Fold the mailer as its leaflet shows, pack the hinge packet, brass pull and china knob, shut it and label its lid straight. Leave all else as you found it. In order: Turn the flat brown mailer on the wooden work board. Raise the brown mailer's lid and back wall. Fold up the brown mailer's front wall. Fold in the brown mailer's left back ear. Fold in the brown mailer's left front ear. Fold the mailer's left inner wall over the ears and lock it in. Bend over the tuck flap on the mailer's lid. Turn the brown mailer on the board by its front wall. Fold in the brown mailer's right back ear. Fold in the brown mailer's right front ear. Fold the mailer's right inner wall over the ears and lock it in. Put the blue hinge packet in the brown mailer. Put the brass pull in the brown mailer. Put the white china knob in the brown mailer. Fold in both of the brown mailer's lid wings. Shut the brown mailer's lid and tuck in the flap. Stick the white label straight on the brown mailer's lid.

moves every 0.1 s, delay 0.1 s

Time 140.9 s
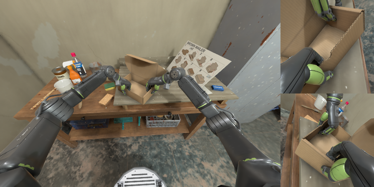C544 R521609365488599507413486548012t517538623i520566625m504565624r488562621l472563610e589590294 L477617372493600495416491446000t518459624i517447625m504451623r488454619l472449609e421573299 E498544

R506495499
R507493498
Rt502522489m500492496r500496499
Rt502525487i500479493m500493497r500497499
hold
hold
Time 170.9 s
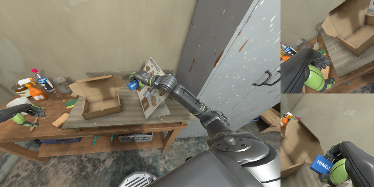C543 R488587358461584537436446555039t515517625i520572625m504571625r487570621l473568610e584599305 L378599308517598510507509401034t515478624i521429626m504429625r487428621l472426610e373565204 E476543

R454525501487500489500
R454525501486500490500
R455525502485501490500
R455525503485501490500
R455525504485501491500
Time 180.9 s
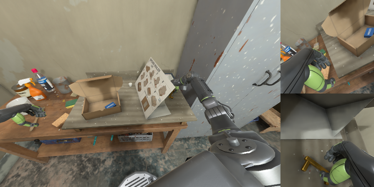C543 R571635397510598515416500555031t515525624i521571625m504572625r487571622l473574609e593591305 L378599308517598510507509401034t515478624i521429626m504429625r487428621l472426610e372565204 E476543

R500511499t500498500i500501500m500501500
R500507499i501500500m500499500
Ri500501500
Rt500499500m500499500
hold
R501498499
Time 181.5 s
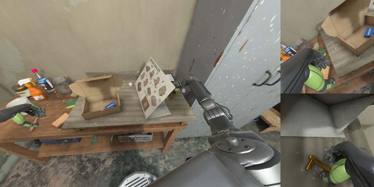C543 R571638397510598515416500555033t515523624i521571625m504570625r487571622l473574609e592592305 L378599308517598510507509401034t515478624i521429626m504429625r487428621l472426610e372565204 E476543

hold
Rt500504500i500496500m500495500r500495500l500495500
hold
Rt500504500i500496500m500495500r500495500l500495500
Rt500503500i500496500m500495500r500495500l500495500
Rt500503500i500496500m500495500r500495500
Rt500503500i500496500m500495500r500495500l500496500
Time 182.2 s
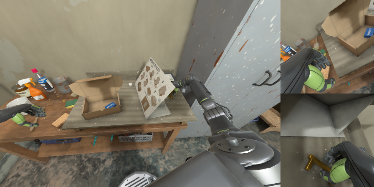C543 R571638397510598515416500555022t515528624i521565625m504564625r487564622l473567609e592592305 L378599308517598510507509401034t515478624i521429626m504429625r487428621l472426610e372565204 E476543

Rt500504500i500495500m500495500r500495500l500496500
Ri500495500m500495500r500495500l500496500
Rt500504500i500495500m500495500r500495500l500496500
Rt500504500i500495500m500495500r500494500l500496500
Rt500504500i500495500m500500499r500494500l500496500
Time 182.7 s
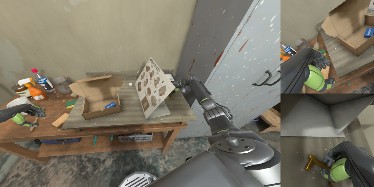C543 R571638397510598515416500555010t515532624i521558625m504556626r487557622l473560609e592592305 L378599308517598510507509401034t515478624i521429626m504429625r487428621l472426610e372565204 E476543

R500499499t500499500i500495500m500501500l500496500
Rt501508498i500496499m500497499r500497500l500494500
Rt501509497i500497498
Rt501512497i500496498m500495499r500498500l500496500
Rt501509498m500497499
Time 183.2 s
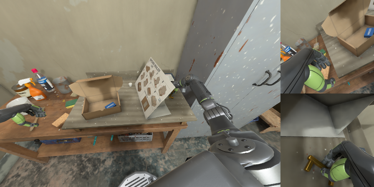C543 R571638397510598515416500555007t515534624i521556626m504555625r487551622l473553609e592592305 L378599308517598510507509401034t515478624i521429626m504429625r487428621l472426610e372565204 E476543

Rt500508498
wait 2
Rt500504499i500498499m500499499
Rt501500500i500501500m500500501
Rt500498500i500502500m500502500r500502500l500502500
Rt500496500i500504500m500504500r500505500l500505500
Rt500493500i500507500m500510500r500514501l499512500
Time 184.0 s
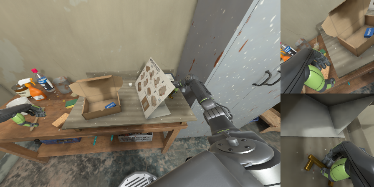C543 R571638397510598515416500555010t515532624i521558626m504556625r487551622l473554609e592592305 L378599308517598510507509401034t515478624i521429626m504429625r487428621l472426610e372565204 E476543

Rm500510500r500511500l500509500
Rt500499500m500506500r501508499l500507500
Rm500501500r500504499l500505500
Rr500503500
hold
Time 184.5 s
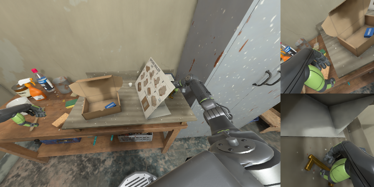C543 R571638397510598515416500555021t515529624i521565626m504564626r487564621l473566609e592592305 L378599308517598510507509401034t515478624i521429626m504429625r487428621l472426610e372565204 E476543

Rt500501500
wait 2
R500499499
R500500499
R500502499
R500502499
R500502499
R500502499
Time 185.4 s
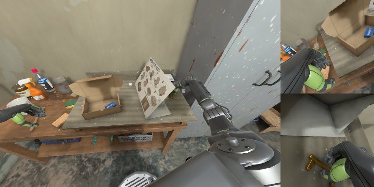C543 R571639397510598515416500555020t515529624i521565626m504564626r487565622l473567609e592593305 L378599308517598510507509401034t515478624i521429626m504429625r487428621l472426610e372565204 E476543

R500502499
R500499499
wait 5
Rt500503500i500497500m500497500r500497500l500498500
Rt500505500i500494500m500494500r500495500l500495500
Rt500505500r500495500
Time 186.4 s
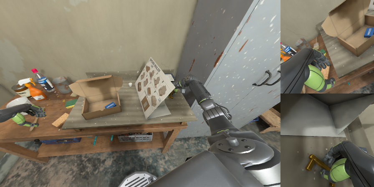C543 R571640397510598515416500555018t515530625i521564626m504563626r487563622l473566609e592593305 L378599308517598510507509401034t515478624i521429626m504429625r487428621l472426610e372565204 E476543

Rt500499500i500493500m500494500r500495500l500495500
Rt500498500i500493500m500494500r500495500l500495500
R501499498i500493499m500499499r500495500l500495500
Rt500504499i500496499m500499499r500492500l500492500
Rt501514496i499495497m500497498
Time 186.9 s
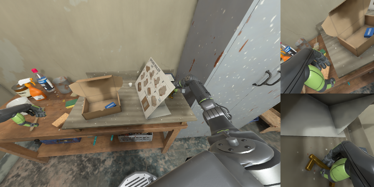C543 R571639397510598515416500555011t515530625i521555626m504556625r487555622l472557609e592593305 L378599308517598510507509401034t515478624i521429626m504429625r487428621l472426610e373565204 E476543

Rt502523492i499491496m501495498
Rt502525490i499489495m501494497r501496498
Rt502523491i499487495r501496498
Rt501522492
Rr501498499
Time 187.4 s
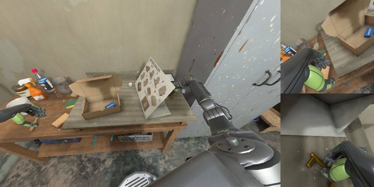C543 R571639397510598515416500555007t516534624i521557626m504555625r487550621l473552609e592593305 L378599308517598510507509401034t515478624i521429626m504429625r487428621l472426610e372565204 E476543

Ri499486494
hold
hold
R500495499
R500489499m500494497r499500500
R500477499
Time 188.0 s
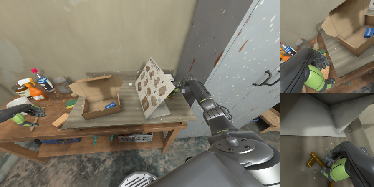C543 R571639397510598515416500555007t516534624i520557626m504556625r488550621l473552609e592592305 L378599308517598510507509401034t515478624i521429626m504429625r487428621l472426610e372565204 E476543

R500464499t500521493i500486495
R500456498501500502500t500520493
R500452496501500503500t500521492r501499500
R499449495502500504500
R499446495503500505500t500522492
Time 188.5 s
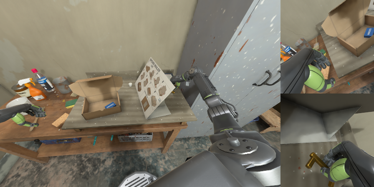C543 R571618396507598516416497555007t516534624i522557626m504556625r487551622l473552609e597586305 L378599308517598510507509401034t515478624i521429626m504429625r487428621l472426610e372565204 E476543

R499446493503500505500m500493497r500498499
R498445492504500505500
R496446491504500506500
R492447489504500506500
R488449487504500506500
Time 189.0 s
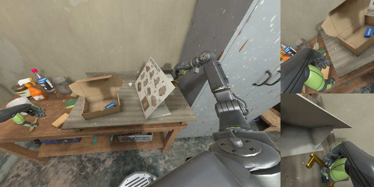C543 R569589393497597523417485554007t516534624i522557626m504555625r487550621l473552609e601579306 L378599308517598510507509401034t515478624i521429626m504429625r487428621l472426610e372565204 E476543

R484451484504500506500
R479455481504500506500
R473459478504499506500
R466467476504499506500
R461475474504500506500
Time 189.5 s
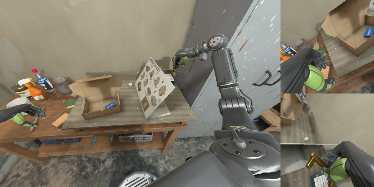C543 R557565384486594530420472552007t516534624i522556626m504555625r487550621l473552609e601576307 L378599308517598510507509401034t515478624i521429626m504429625r487428621l472426610e372565204 E476543

R457485473503500505500
R455492473502499504500
R454499474502499503500
R454504475
R454509476501499501500
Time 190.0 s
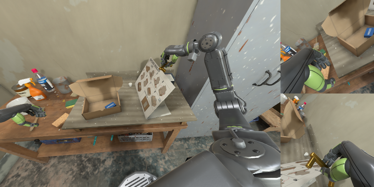C543 R533560371480591535422463550007t516534624i522556626m504555625r487550621l473552609e597581309 L378599308517598510507509401034t515478624i521429626m504429625r487428621l472426610e372565204 E476543

R454512477
R454516478
R455517480500499500500
R455519481
R456520482500499500500t499522492
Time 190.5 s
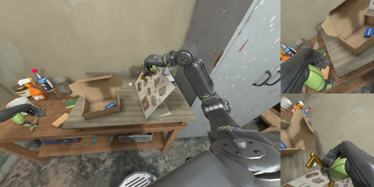C543 R507569359479591535421463549007t516534624i522556626m504555625r487550621l473552609e585587313 L378599308517598510507509401034t515478624i521429626m504429625r487428621l472426610e373565204 E476543

R456522483499499499500e466516507
R456523484499499498500e463515506
R456523486499499498500
R457524488498499497500
R457525489498500497500
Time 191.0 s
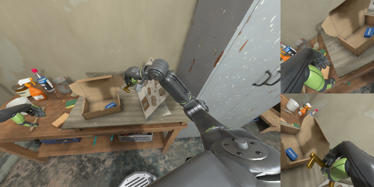C543 R483582351482593533419467549007t516534624i522556626m504555625r487551622l473552609e566595316 L379599308517598510507509401034t515478624i521429626m504429625r487428621l472426610e373565204 E476543

R456525490498500497500
R456525492497499496500
R456525494497499496500
R456525497497499495500
R455525499496499494500m501492496
